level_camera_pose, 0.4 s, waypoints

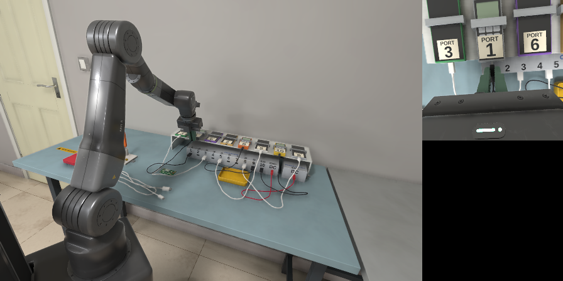R -71 394 932, 12 93 36, 95 0 -32, 8. Base. Camera 505, 2 40 92, 100 -5 0
R482598483512593536595500468008 B500500500

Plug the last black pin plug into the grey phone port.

R484598487513590540595500468000
